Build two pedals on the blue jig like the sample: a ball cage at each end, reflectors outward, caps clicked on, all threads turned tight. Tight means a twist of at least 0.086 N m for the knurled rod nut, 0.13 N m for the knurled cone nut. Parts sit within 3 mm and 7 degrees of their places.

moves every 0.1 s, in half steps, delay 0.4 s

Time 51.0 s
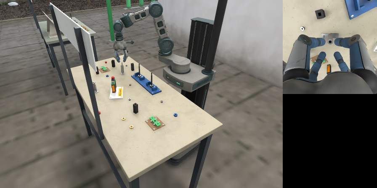C536 R452654585501600500436500423042t500470657i530500657m500531657r470500657e519563590

R501516499
R501534499
R501552499
R501560499
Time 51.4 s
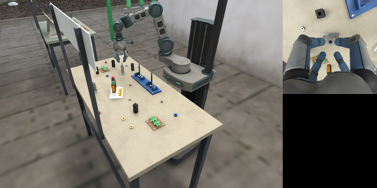C536 R452654585500600500436500423042t500470657i530500657m500531657r470500657e519563590

R501550499
R501532499
R501516499
hold
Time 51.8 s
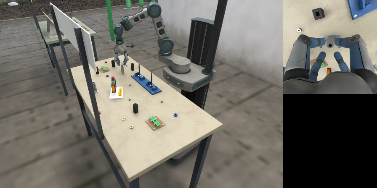C536 R452662584500600500436500423042t500470657i530500657m500531657r470500657e517564590

hold
hold
Rt500504500i496500500m500495500r505500500
hold
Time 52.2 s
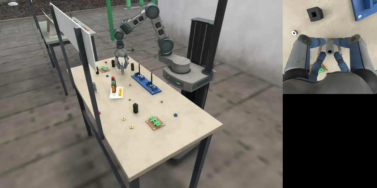C536 R453668584500600500436500423042t500470657i530500657m500531657r470500657e513565590

Rt500504500m500495500
Rt500505500i496500500m500495500r505500500
Ri496500500m500495500r505500500
Rt500505500i496500500m500495500r505500500
Rt500505500i496500500m500495500r505500500
Rt500505500i496500500m500495500r505500500
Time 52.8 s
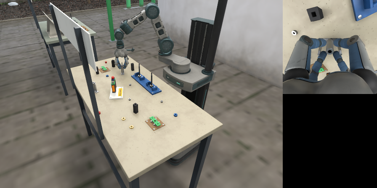C536 R452668584500600500436500423034t500474657i527500657m500526658r474500657e514565590

Rt500505500i496500500m500495500r505500500
Rt500502500i496500500m500499500r501500500
Rt500499500i496500501
Ri496500500r500500499
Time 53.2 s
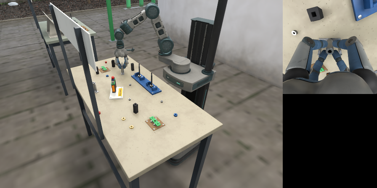C536 R452668584500600500436500423023t500479657i523500657m500521658r479500657e514565590

Rt500507497i493500496m500489495r510500495
Rt500512495i487500492m500483492r517500492
Rt500512494i485500491m500481491r519500491
Rt500511495r517500492
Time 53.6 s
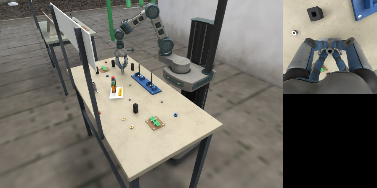C536 R452668584500600500436500423020t500481658i519500658m500520658r480500658e514565590

hold
hold
R500482500i486500493
R504464496500498500500
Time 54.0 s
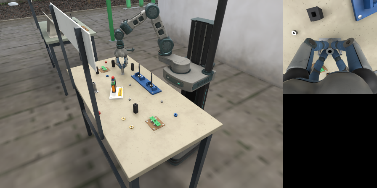C536 R452668584500600500436500423016t500483657i517500657m500518658r482500657e514565590

R523440483500490500500
R542422468500484500500i485500492m500482490r518500490
R557414456500476500500t500513494i483500491m500479489r520500489
R569414450501470499500t500514492i481500489m500477487r522500487
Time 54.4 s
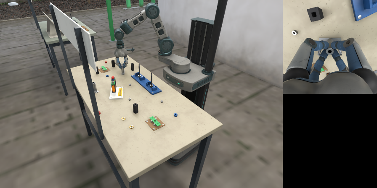C536 R452667584500600500436500423016t500483657i517500657m500518658r482500657e514565590

R574418445501466499500t500515492i480500489m501476486r523500487e578490514
R577424442500464497500
R579432443499468499500m501476486
R576442443499474499500
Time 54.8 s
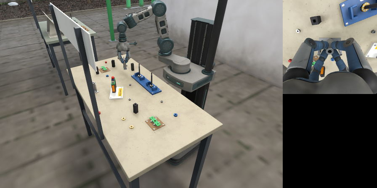C536 R460652578499600500445499416016t500483657i517500657m500518658r482500657e527560589

R567458449500480497500
R556476460500488497500
R534498472500494497500
R521512485
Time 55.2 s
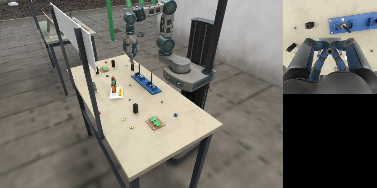C536 R476635566499600500467500405015t500483657i517500657m500518658r482500657e543559593

hold
hold
R500500500
hold
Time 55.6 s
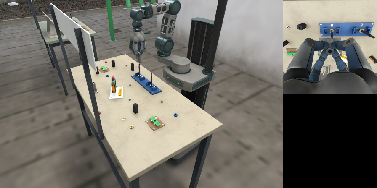C536 R488630557499600500477500403015t500483657i517500657m500518658r482500657e549560596

R500502500
R499508499
R497516497i481501490m501476486
R499520499i481501490m501476486
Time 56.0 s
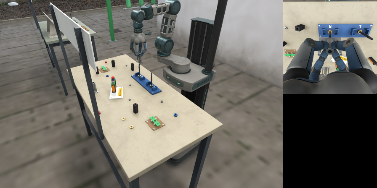C536 R489631556500600500477500403015t500483657i517500657m500518658r482500657e549560597

R500520500i481501490m501476486r523501487
R500518500i481501490m501476486r523501487
R500518500i481501490m502476486r523501487
R500518500i481501490m502476486r523501487
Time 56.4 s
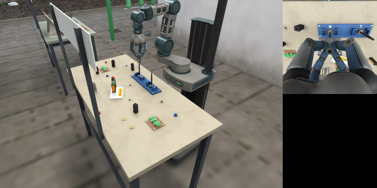C536 R489633556500600500477500403015t500483657i517500657m500518658r482500657e548560596

R503520500i481501490m502476486r523501487
R501528499i481501490m502476486r523501487
R500540500i481501490m502476486r523501487
R500554500i482501490m502476486r523501487
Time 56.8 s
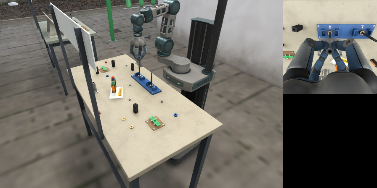C536 R489638556500600500477500403015t500483657i517500657m500518658r482500657e547560596

R501562501i482501490m502475486r523501487
R501560501i482501490m502475486r523501487
R501552501i482501490m502475486r523501487
R501536501i482501490m502476486r523501487
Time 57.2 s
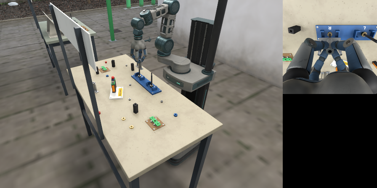C536 R489644556500600500477500403015t500483657i517500657m500518658r482500657e546560595

R500522500i482501490m502476486r523501487
R500510500i482501490m502476486r523501487
Ri482501490m502475486r523501487
Ri482501490m502476486r523501487
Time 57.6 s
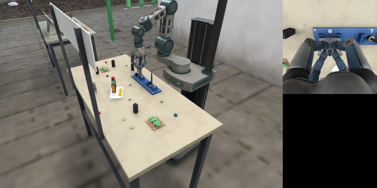C536 R489657556500600500477500403015t500483657i517500657m500517658r482500657e542559592

Ri482501490m502476486r523501487
R500500500i482501490m502476485r523501486
Ri482501490m502475485r523501486
Ri482501490m503475485r523501486
Ri482501490m503476486r523501487
Ri482501490m503476485r523501487
Ri482501490m503476485r523501487
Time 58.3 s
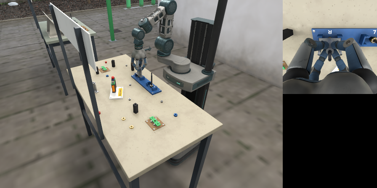C536 R489660556500600500477500403015t500483657i517500657m500517657r483500657e541559591

Ri482501490m503475485r523501487
Ri482501491m503475486r523501487
Rt501514493i483501491m503477487r522501488
Rt500507497i492501496m501488494r511501495
R500502500t500499500i501500500m500501500r499500500
Rt500498500i502500500m500502500r498500500
Rt500496500i504500500m500504500r496500500
Rt500492500i508500500m500508500r493500500
Rt500492500i508500500r493500500
Rt500495500i505500500m500505500r495500500
Rr498500500
Rt500499500i501500500m500502500r498500500
R500490500t500496500i504500500m500504500r496500500
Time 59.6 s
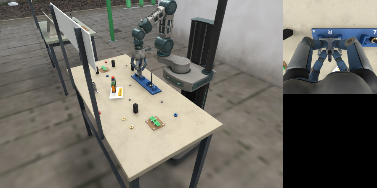C536 R489660556500600500477500403028t500477657i523500657m500523658r477500657e541559591

R500474500
R500454500
R500438500
R494438497
R483450491
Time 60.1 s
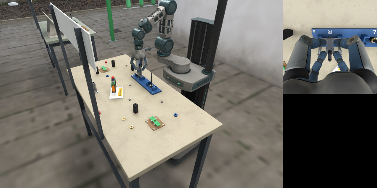C536 R489659556500600500477500403038t500471657i528500657m500529658r472500658e542559592

R457464478
R427474465500496500500
R403484455500494500500e416498445
R391492447500492500500
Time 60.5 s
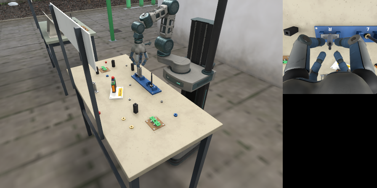C536 R489648556500600500477500403042t500469657i530500657m500530658r470500658e546560594

R385498444500490500500
R382504441500490503500
R384508443500490503500
R385510444500490503500
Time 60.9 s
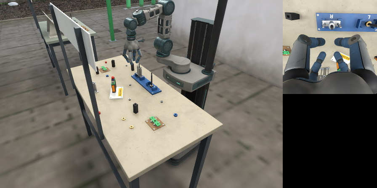C536 R474641549500600500479500402042t500469657i530500657m500530658r470500658e534559586

R384516443500490503500
R384520443500490503500
R386522446500492503500
R392526449499492501500
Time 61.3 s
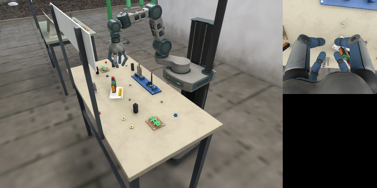C536 R450641538501600500486500401042t500469657i530500657m500530658r470500658e512563571

R407530453
R424532462500496503500
R450530474
R471526484
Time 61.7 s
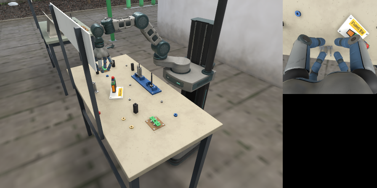C536 R422646525501600500494500400042t500469657i530500657m500530658r470500658e484579552

R486516494
hold
hold
R501500499
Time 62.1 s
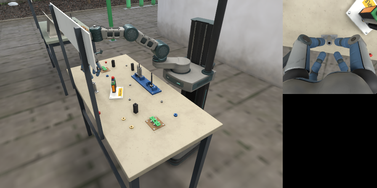C536 R409652519501600500497501400042t500469657i530500657m500530658r470500658e475590544

hold
R500510500
R500526500e500508508
R501544499
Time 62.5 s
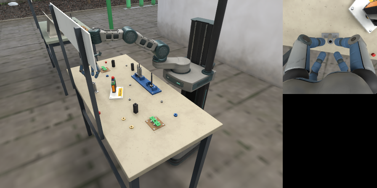C536 R407654518500600500497500400042t500469657i530500657m500530658r470500658e474592543

R503558500
R503556500
R503540500
R500522500
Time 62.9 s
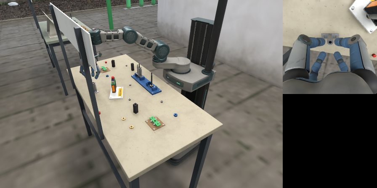C536 R407656518500600500497500400042t500469657i530500657m500530658r470500658e474593544

hold
hold
hold
Rt500501500i499500500m500498500r501500500
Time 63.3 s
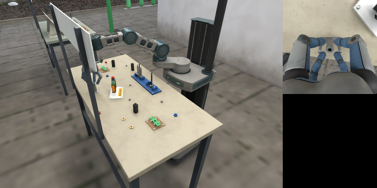C536 R407667518500600500497500400042t500469657i530500657m500530658r470500658e474594545

Rt500505500i496500500m500494500r505500500
hold
Rt500505500i496500500m500494500r505500500
Rt500505500i496500500m500494500r505500500
Rt500505500i496500500m500494500r505500500
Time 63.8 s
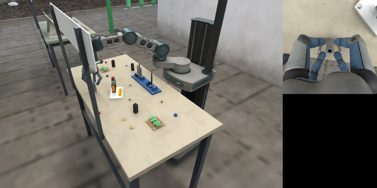C536 R407668518500600500497500400041t500470657i530500657m500530658r470500658e473595545

Rt500505500i496500500m500494500r505500500
Rt500505500i496500500m500494500r505500500
Rt500505500i496500500m500494500r505500500
Rt500501500i496500500m500499499r505500500
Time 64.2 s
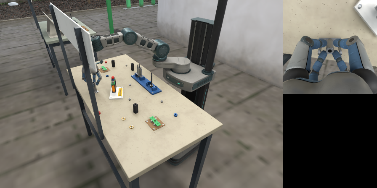C536 R407668518500600500497500400027t500476657i525500657m500523658r476500658e473595545

Rt500499500i495500500r503500500
Ri495500500r500500499
Rt500505498i496500498m500491497r507500497
Rt500511495i488500493m500484493r515500492
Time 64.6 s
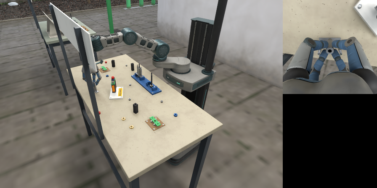C536 R407668518500600500497500400018t500481658i521500657m500518659r481500658e473595545

Rt500513494i485500491m500481491r519500491
Rr517500491
Rt500511495
hold
hold
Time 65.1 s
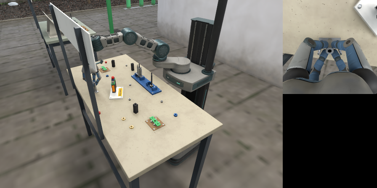C536 R407668518500600500497500400016t500482657i518500657m500517658r483500658e473595545

R500484500
R503466500
R510438502500502500500
R520416500i485500492m500481490r518500491
R540402501500504500500t500513494i483500491m500479488r520500489
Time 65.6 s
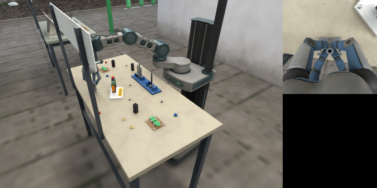C536 R407668518500600500497500400016t500482657i518500657m500517658r483500657e473595545

R562400501500504500500t500514493i481500490m500476487r522500488
R582408504500506500500t500515493i480500489m500475486r523500487e566434534
R596422504500506500500
R605436505500508497500
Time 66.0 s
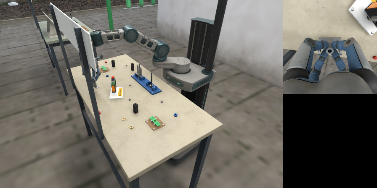C536 R409656518500600500496500400016t500482657i518500657m500517658r483500657e476590545

R612446503500508497500
R617456503501506499500
R620464503501506499500
R622472502500508497500
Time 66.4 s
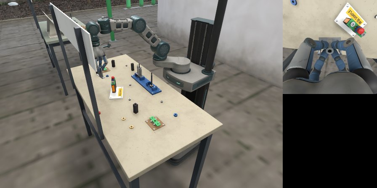C536 R428635518499600500491500400015t500482657i518500657m500516658r483500657e495572553

R623478504500508497500
R624484505500508497500
R624490502500506497500
R624496502500506497500
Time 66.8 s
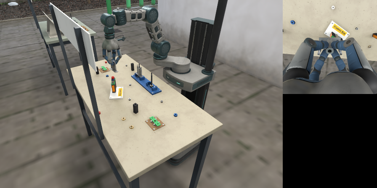C536 R450627519499600500486500401015t500482657i518500657m500516658r483500657e509564560

R623502504500506497500t500515492i481500489m501475485
R620508503
R609516503501502499500
R588522501501502499500
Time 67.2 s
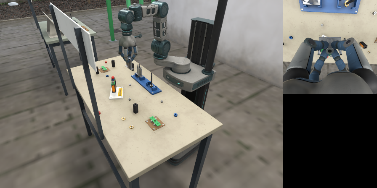C536 R477624519499600500481500402015t500482657i518500657m500516658r483500657e526559572

R566526500
R540528501i481500490m501475485
R517524500m501475485
R504514499m501475485
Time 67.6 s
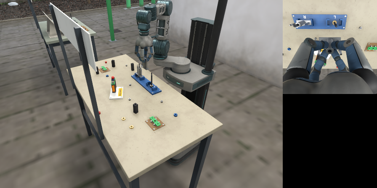C536 R504626520499600500477500403015t500482657i518500657m500516658r483500657e534561587

Rm501475485
Rm502475485
R500498500499500499500m502475485
Rm502475485
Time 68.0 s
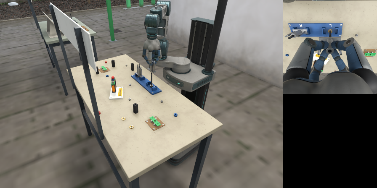C536 R511631520499600500477500403015t500482657i518500657m500516658r483500657e534561588

Rm502474484
R500500500m502474484
R500508500i482500490m502474484
R497518500500502500500m502474484
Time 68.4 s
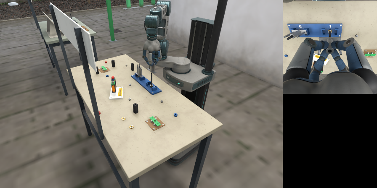C536 R511631520500600500477500403015t500482657i518500657m500516658r483500657e534561588

R499520499m502474484
R500520500m502474484
R500518500m502474484
R500518500m502474484
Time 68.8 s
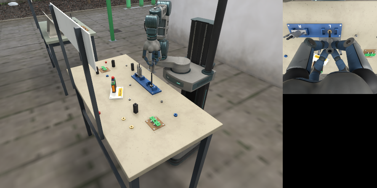C536 R511632520500600500477500403015t500482657i518500657m500516658r483500657e534561588

R500518500m502474484
R500520500m502474484
R500528500i482500491m502474484
R500540500m502474484
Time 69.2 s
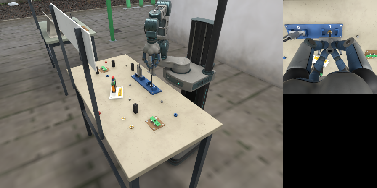C536 R511637520500600500476500403015t500482657i518500657m500516658r483500657e534561587

R500552500m502474484
R501560501m502474484
R501560501m502474484
R501554501m503474484
